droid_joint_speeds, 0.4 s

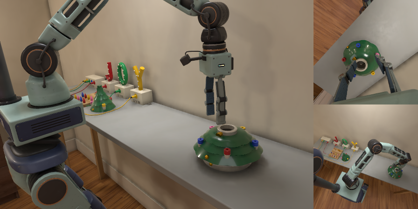R joints 23 44 -42 89 32 59 -45, 377 -426 146, 0 -1 -100, 47 88 0, 68. Torso joints 381. Base. Camera -198 -901 438, 57 76 -32, 78 -62 -8

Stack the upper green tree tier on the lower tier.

[-0.59, -0.44, -0.16, 0.79, -0.10, -0.34, 0.19, 0.50, 0.001, 0.000, 0.000, 0.000]
